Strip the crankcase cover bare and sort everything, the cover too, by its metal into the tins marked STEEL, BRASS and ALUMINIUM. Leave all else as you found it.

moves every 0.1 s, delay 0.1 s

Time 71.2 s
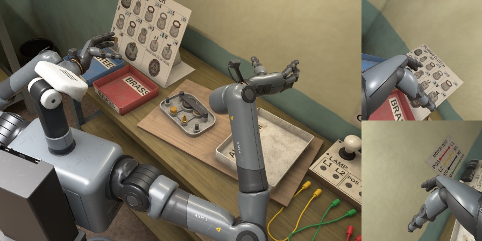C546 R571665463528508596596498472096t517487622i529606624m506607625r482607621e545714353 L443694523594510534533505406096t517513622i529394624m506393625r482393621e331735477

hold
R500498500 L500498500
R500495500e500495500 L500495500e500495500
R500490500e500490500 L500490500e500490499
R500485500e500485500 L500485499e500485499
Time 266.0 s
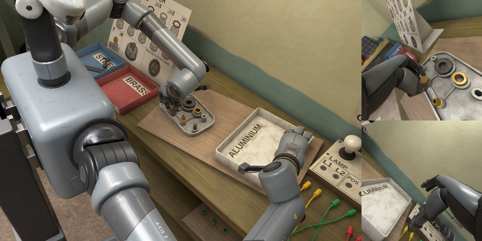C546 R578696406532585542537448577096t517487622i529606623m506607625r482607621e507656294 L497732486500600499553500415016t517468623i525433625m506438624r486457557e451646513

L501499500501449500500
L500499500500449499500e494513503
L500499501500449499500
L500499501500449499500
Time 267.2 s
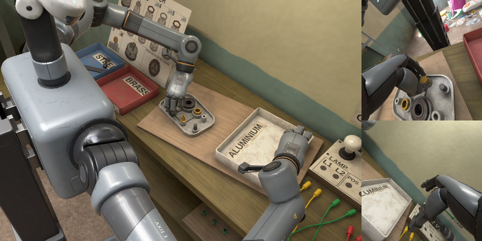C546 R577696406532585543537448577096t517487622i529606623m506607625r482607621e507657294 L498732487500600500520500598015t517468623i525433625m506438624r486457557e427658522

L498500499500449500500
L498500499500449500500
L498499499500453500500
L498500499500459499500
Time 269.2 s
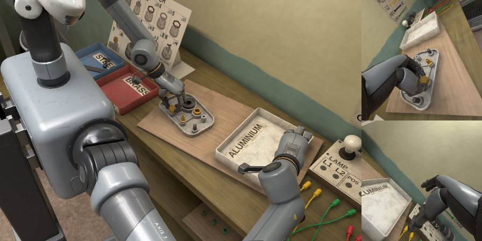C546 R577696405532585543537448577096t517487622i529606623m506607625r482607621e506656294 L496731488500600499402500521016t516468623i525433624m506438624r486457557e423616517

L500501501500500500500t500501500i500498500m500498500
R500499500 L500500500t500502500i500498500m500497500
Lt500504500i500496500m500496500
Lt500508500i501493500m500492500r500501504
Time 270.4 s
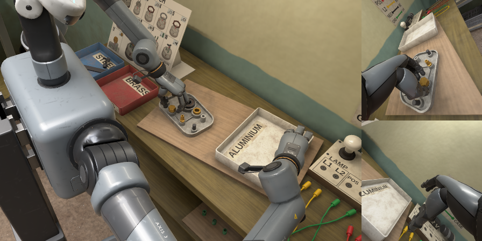C546 R578696405532585543537448577096t517487622i529606623m506607625r482607621e507656294 L497732488499600499404499530034t517478623i526428624m506428624r487459566e411629522

L500497499500517499500
L501498498500525500500
L502499498499535500500
L501500498499542499500
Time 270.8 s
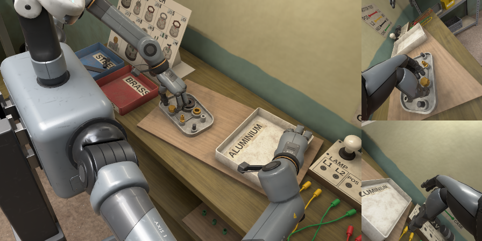C546 R577696406532585543537448577096t517487622i529606623m506607625r482607621e507656294 L496731488499600500416499554034t517479623i526428624m506428624r487460567e408636523

L500501499499548499500
L500501500500552499500
L501500500500553500500
L500500501500553500500
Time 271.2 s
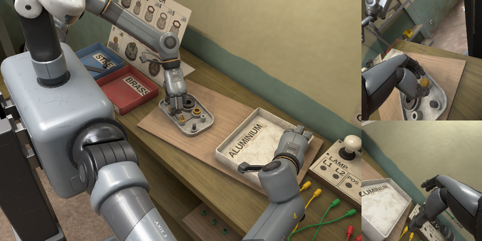C546 R577696406532585542537448577096t517487622i529606623m506607625r482607621e507656294 L496731487500600499471500596034t517479623i526428624m506428624r487460567e417645524

L500499501501553500500e546503492
L500500501501553500500
L500500502501552501500
L500500502502552501500e539495485
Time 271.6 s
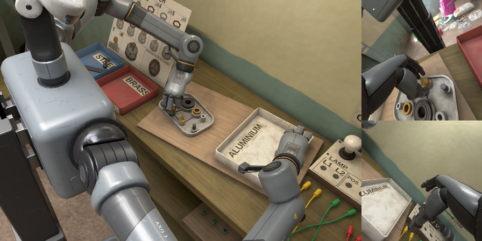C546 R577696406532585542537448577096t517487622i529606623m506607625r482607621e507656294 L497731487500600499549501587034t517479623i526428624m506428624r487460567e436647520

L500500502502553500500e535487485
L500500502502553500500
L500500502502553500500
L500500502501553500500
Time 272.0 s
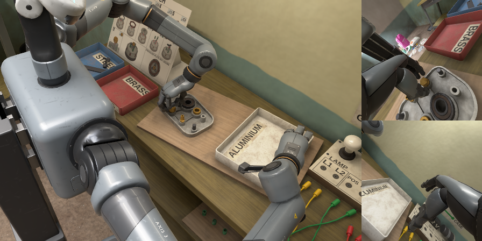C546 R578696406532585542537448577096t517487622i529606623m506607625r482607621e507656294 L497731487500600500599500517034t517479623i526428624m506428624r487460567e453643512

L500500502501553500500e515482489
L500500502501553500500
L500499501501553500500
L500499501501552500500
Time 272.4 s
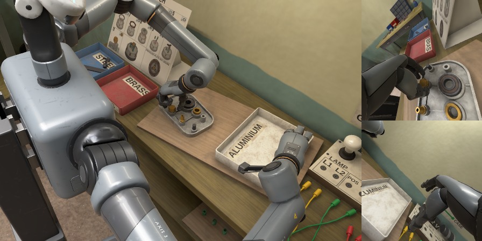C546 R577696406532585543537448577096t517487622i529606623m506607625r482607621e507656294 L497731487500600500586500449034t517479623i526428624m506428624r487460567e456637509

L500500501500552500500
L500500500500552500500
L500500500500552500500
L499500500500551500500
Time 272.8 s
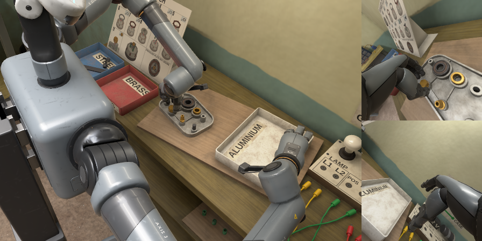C546 R577696406532585543537448577096t517487622i529606623m506607625r482607621e507656294 L497731487501600500523500403034t517479623i526428624m506428624r487460567e454629509

L499499500500549500500
L500499500500547500500
L500500500500544501500
L499500500500539501500
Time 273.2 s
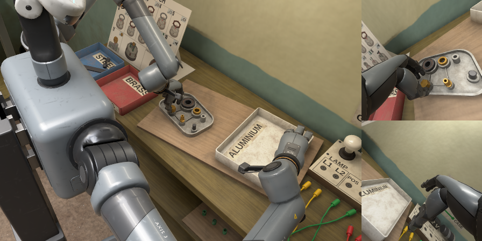C546 R577696406532585543537448577096t517487622i529606623m506607625r482607621e507656294 L497731487501600500449500414034t517479623i526428624m506428624r487460567e443621513

L499500500499535500500
L500500500499533500500e469498507
L500500500500530500500e466507510
L500501500500526500500e471510509
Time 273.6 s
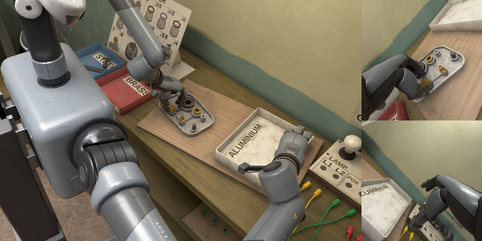C546 R577696406532585543537448577096t517487622i529606623m506607625r482607621e507656294 L497731487500600499408500460034t517479623i526428624m506428624r487460567e426618517

L500503500499520500500e480508506
L500503500499513500500t500496500i500503500m500504500
L500502500500506500500t500495500i500504500
Lm500504500
